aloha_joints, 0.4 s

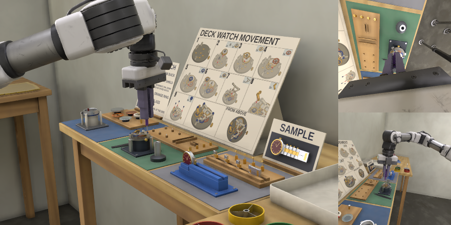R joints 34 107 -91 110 -74 84 128, 671 171 941, 0 0 -100, -80 -60 0, 8. Torso joints 610. Base. Camera 369 -1132 1281, 26 93 -25, 96 -28 -5
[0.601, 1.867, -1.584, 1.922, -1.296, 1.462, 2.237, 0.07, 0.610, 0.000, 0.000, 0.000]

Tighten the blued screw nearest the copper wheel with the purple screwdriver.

[0.600, 1.917, -1.611, 1.923, -1.256, 1.421, 2.668, 0.00, 0.609, 0.000, 0.000, 0.000]
